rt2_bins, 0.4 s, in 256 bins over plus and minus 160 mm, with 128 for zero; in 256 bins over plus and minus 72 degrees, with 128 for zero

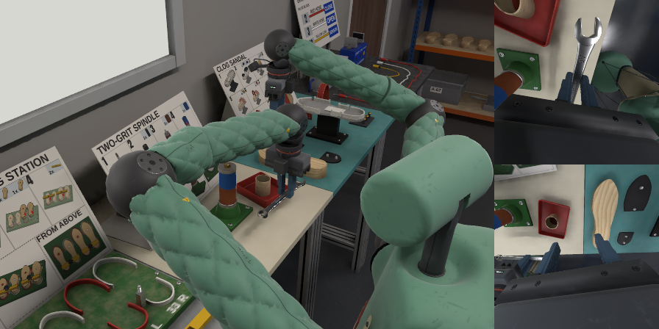R 497 -625 1077, 0 0 -100, 0 -100 0, 66. L 405 -411 957, 0 0 -100, -96 27 0, 17. Camera 144 668 1681, 28 -82 -50, -94 -33 1

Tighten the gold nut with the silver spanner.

0 128 128 128 128 128 128 102 129 129 192 128 128 134 234
